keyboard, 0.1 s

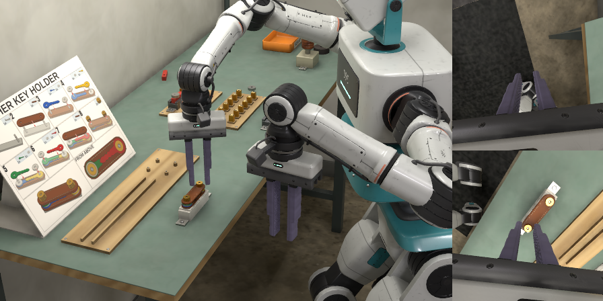R -85 898 1530, 0 100 0, -100 0 -9, 25. L 87 801 1169, 0 100 0, -86 0 51, 25. Base. Camera 963, -1 47 88, 100 3 0

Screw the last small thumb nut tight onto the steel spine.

R> d7 r17 s3
